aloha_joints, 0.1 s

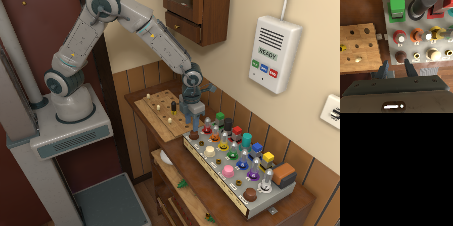R joints 49 35 15 109 -14 37 -26, 450 -293 118, 1 0 -100, 1 -100 0, 45. Torso joints 582. Base. Camera 39 -954 776, 34 72 -61, 88 -46 -5
[0.847, 0.612, 0.259, 1.900, -0.244, 0.650, -0.454, 0.41, 0.582, 0.000, 0.000, 0.000]

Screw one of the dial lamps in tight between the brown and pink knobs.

[0.772, 0.548, 0.258, 2.012, -0.235, 0.602, -0.371, 0.25, 0.582, 0.000, 0.000, 0.000]
